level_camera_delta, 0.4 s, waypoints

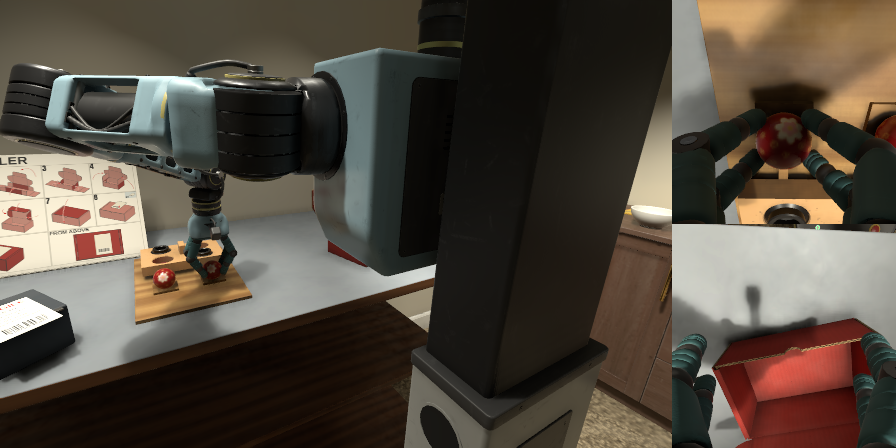R 189 230 893, 0 100 0, -84 0 -54, 112, tips 19 -66 131, 19 66 131, -19 66 131, -19 -66 131. L -278 346 737, -3 100 5, -87 0 -49, 25, tips 19 20 131, 19 -21 132, -19 -23 132, -19 23 132. Base. Camera 385, 1 30 95, 100 -2 0

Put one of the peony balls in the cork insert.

R500500500500500500499t500500500i500500500m500500500r500500500 L491449516500500500484t500497498i500508496m500509496r500491497 B500500500
